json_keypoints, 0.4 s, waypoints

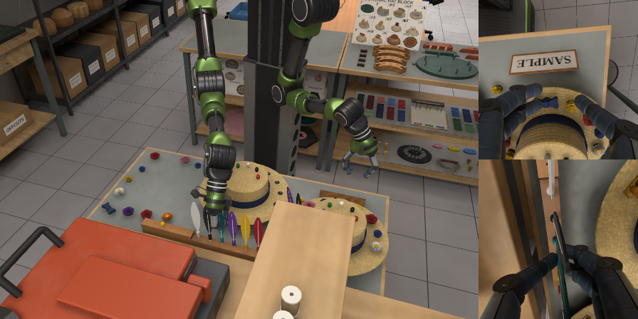R 613 181 133, -7 2 -100, -97 -21 7, 0, tips 0 -7 146, 12 9 147, -12 6 147. L 191 489 170, 0 0 -100, -3 100 0, 40, tips 0 29 146, 12 -28 146, -12 -28 146. Base. Camera 1324 677 1086, -67 -40 -62, -51 86 -1
{"right": {"points": [621.8, 177.9, 252.5, 622.9, 182.7, 132.1, 603.4, 178.5, 133.5], "thumb": [0.0, -7.5, 145.7], "index": [11.5, 8.6, 147.0], "middle": [-11.5, 5.9, 147.2]}, "left": {"points": [190.6, 488.6, 290.2, 189.9, 518.4, 170.2, 191.8, 458.9, 170.2], "thumb": [0.0, 28.9, 145.6], "index": [11.5, -27.6, 146.3], "middle": [-11.5, -27.8, 146.4]}, "base": [0.0, 0.0, 0.000]}

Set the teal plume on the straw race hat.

{"right": {"points": [621.4, 176.8, 281.0, 622.5, 181.7, 160.7, 603.0, 177.5, 162.0], "thumb": [0.0, 4.4, 140.4], "index": [11.5, 0.1, 143.0], "middle": [-11.5, -3.1, 143.1]}, "left": {"points": [190.7, 488.8, 290.1, 190.0, 518.6, 170.2, 191.9, 459.2, 170.1], "thumb": [0.0, 28.7, 145.8], "index": [11.5, -28.0, 146.4], "middle": [-11.5, -28.2, 146.5]}, "base": [0.1, 0.0, 0.000]}
